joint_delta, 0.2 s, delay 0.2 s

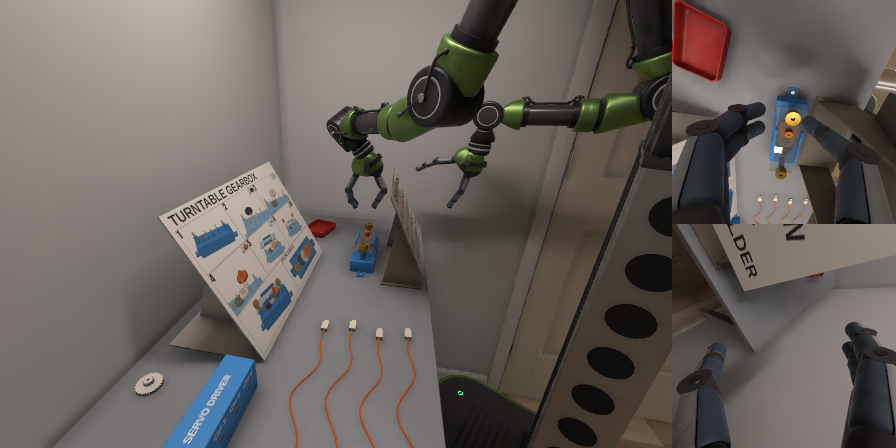R joints -15 -32 120 0 -83 0, 356 -147 182, 68 19 -71, 68 18 71, 126, tips 0 -75 146, 12 74 147, -12 74 147. L joints -18 18 65 32 -108 54, 494 31 136, 2 0 -100, -84 -55 -1, 40, tips 0 29 145, 12 -28 146, -12 -28 146. Torso joints 837. Base. Camera -22 749 443, 61 -69 -39, -75 -66 1

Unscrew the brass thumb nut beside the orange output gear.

R501500500500500499500t500500500 L499509479496497487501t500500500i500500500m500500500 B500500500
